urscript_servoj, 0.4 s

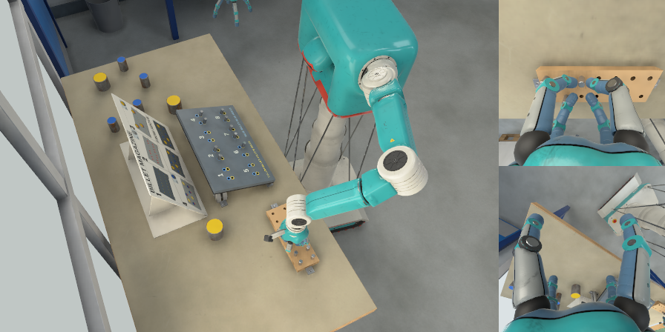R joints 58 101 -57 130 100 -80 -45, 322 -399 215, 0 0 -100, 0 100 0, 126, tips 0 -73 123, 72 0 123, 0 72 123, -72 0 123. L joints 68 94 -101 101 -83 52 -17, 361 532 62, 0 0 -100, 82 -57 0, 22, tips 0 17 123, 18 0 123, 0 -18 123, -18 0 123. Torso joints 514. Base. Camera 625 998 1303, -14 -52 -84, -97 26 0
servoj([1.0102, 1.7554, -0.9979, 2.2659, 1.7397, -1.4030, -0.7903]) # right
rq_move(0) # right
set_thumb([0.000, -0.073, 0.123]) # right
set_index([0.072, 0.000, 0.123]) # right
set_middle([0.000, 0.072, 0.123]) # right
set_ring([-0.072, 0.000, 0.123]) # right
servoj([1.1891, 1.6340, -1.7641, 1.7587, -1.4558, 0.9078, -0.3040]) # left
rq_move(210) # left
set_thumb([0.000, 0.017, 0.123]) # left
set_index([0.018, 0.000, 0.123]) # left
set_middle([0.000, -0.018, 0.123]) # left
set_ring([-0.018, 0.000, 0.123]) # left
set_torso([0.514])
set_base([0.000, 0.000, 0.0000])

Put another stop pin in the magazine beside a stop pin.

servoj([1.0127, 1.7569, -0.9961, 2.2659, 1.7432, -1.4057, -0.7910]) # right
servoj([1.1976, 1.5924, -1.8230, 1.7256, -1.4537, 0.8627, -0.3031]) # left
rq_move(232) # left
set_thumb([0.000, 0.010, 0.123]) # left
set_index([0.012, 0.000, 0.123]) # left
set_middle([0.000, -0.013, 0.123]) # left
set_ring([-0.013, 0.000, 0.123]) # left
set_torso([0.512])
set_base([0.000, 0.000, -0.0002])
